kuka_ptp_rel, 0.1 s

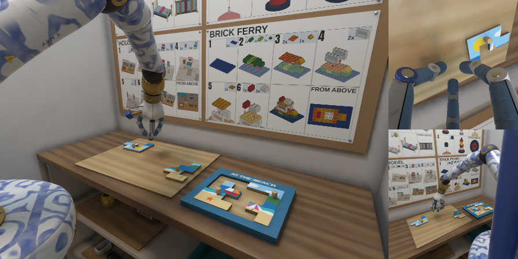R joints -9 50 42 89 -21 38 -27, 478 403 102, 0 37 -93, 20 91 36, 24, tips 0 -20 147, 17 10 147, -18 10 147. Torso joints 511. Base. Camera 281 -382 350, 42 86 -28, 90 -44 -1

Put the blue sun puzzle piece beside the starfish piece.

PTP_REL {A1 -3.16, A2 2.31, A3 -0.06, A4 -4.41, A5 0.67, A6 3.16, A7 0.94}
